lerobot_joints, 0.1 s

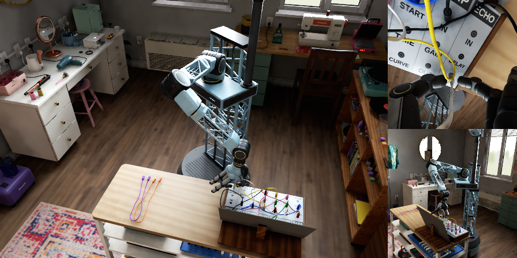R joints -24 74 54 108 94 -54 -26, 336 549 69, 6 -3 -100, 88 -47 6, 21, tips 0 -23 157, 30 125 157, 0 21 160, -30 123 159. Torso joints 619. Base. Camera 1189 1318 1410, -46 -62 -63, -80 60 0
{"j1.pos": -24.3, "j2.pos": 74.2, "j3.pos": 53.7, "j4.pos": 107.5, "j5.pos": 94.3, "j6.pos": -54.3, "j7.pos": -26.2, "grip.pos": 13, "thumb_x.pos": 0.0, "thumb_y.pos": -23.3, "thumb_z.pos": 157.4, "index_x.pos": 30.3, "index_y.pos": 124.7, "index_z.pos": 157.1, "middle_x.pos": 0.0, "middle_y.pos": 20.5, "middle_z.pos": 160.2, "ring_x.pos": -30.3, "ring_y.pos": 122.8, "ring_z.pos": 158.8, "t1.pos": 619.1, "forward.pos": 0.0, "left.pos": 0.0, "turn_left.pos": 0.0}

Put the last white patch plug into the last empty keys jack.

{"j1.pos": -24.4, "j2.pos": 74.2, "j3.pos": 53.6, "j4.pos": 107.5, "j5.pos": 94.2, "j6.pos": -54.3, "j7.pos": -26.1, "grip.pos": 12, "thumb_x.pos": 0.0, "thumb_y.pos": -21.3, "thumb_z.pos": 158.4, "index_x.pos": 30.3, "index_y.pos": 124.7, "index_z.pos": 157.2, "middle_x.pos": 0.0, "middle_y.pos": 18.5, "middle_z.pos": 160.2, "ring_x.pos": -30.3, "ring_y.pos": 125.2, "ring_z.pos": 156.4, "t1.pos": 619.1, "forward.pos": 0.0, "left.pos": 0.0, "turn_left.pos": 0.0}
